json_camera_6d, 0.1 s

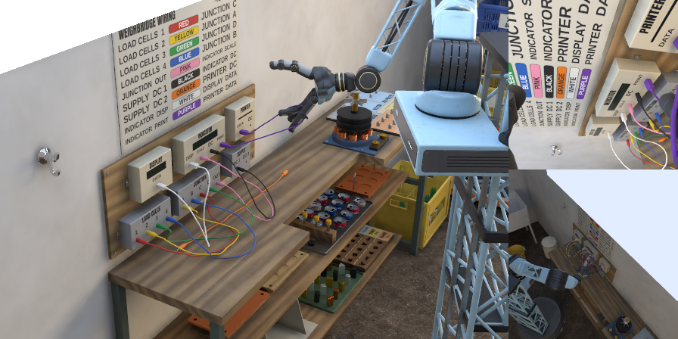R 85 -255 2360, -98 10 18, 18 84 51, 144, tips 0 -85 176, 30 124 157, 0 83 178, -30 131 151. Base. Camera 2041, 1 -89 -45
{"arm": {"position": [0.085, -0.255, 2.360], "rotation": [0.102, -0.533, 0.840, 0.180, 0.840, 0.512], "gripper": 0.144, "thumb": [0.000, -0.085, 0.176], "index": [0.030, 0.124, 0.157], "middle": [0.000, 0.083, 0.178], "ring": [-0.030, 0.131, 0.151]}, "base": [0.000, 0.000, 0.000]}

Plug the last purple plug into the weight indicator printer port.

{"arm": {"position": [0.093, -0.255, 2.356], "rotation": [0.090, -0.537, 0.839, 0.213, 0.833, 0.510], "gripper": 0.144, "thumb": [0.000, -0.084, 0.176], "index": [0.030, 0.124, 0.157], "middle": [0.000, 0.082, 0.178], "ring": [-0.030, 0.136, 0.143]}, "base": [0.000, 0.000, -0.001]}
